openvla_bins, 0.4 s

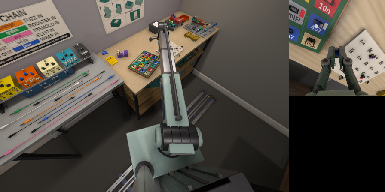R 152 -456 1063, 4 43 90, 0 -90 43, 8. Base. Camera 790, 0 -49 -87

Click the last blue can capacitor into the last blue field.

123 144 116 141 91 168 0 128 128 128
